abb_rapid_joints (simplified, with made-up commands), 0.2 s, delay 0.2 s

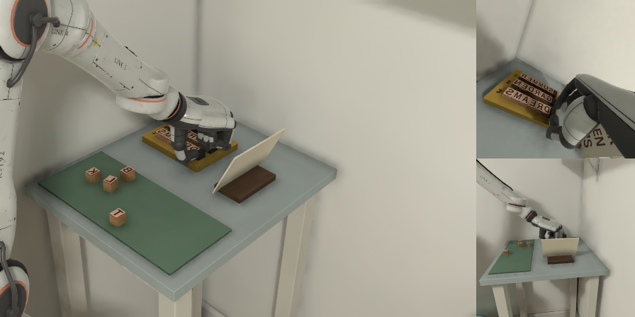R joints -8 14 118 -85 19 96, 686 45 26, 18 1 -98, 94 -31 17, 7, tips 24 46 155, 25 84 157, 9 64 89, -14 61 80, -31 59 73. Torso joints 386. Camera -270 -539 769, 74 38 -55, 49 -87 6
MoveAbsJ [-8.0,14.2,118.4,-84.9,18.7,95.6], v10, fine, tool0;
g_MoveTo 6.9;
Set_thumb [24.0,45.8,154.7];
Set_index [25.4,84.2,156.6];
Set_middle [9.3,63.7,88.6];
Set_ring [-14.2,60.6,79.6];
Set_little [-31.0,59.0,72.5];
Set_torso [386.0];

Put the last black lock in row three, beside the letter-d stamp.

MoveAbsJ [-7.6,15.1,116.9,-75.2,18.6,85.8], v200, fine, tool0;
g_MoveTo 0.0;
Set_thumb [24.0,50.6,152.6];
Set_index [25.8,78.9,153.7];
Set_middle [9.3,63.7,88.5];
Set_ring [-14.7,60.5,79.6];
Set_little [-30.2,58.6,73.2];
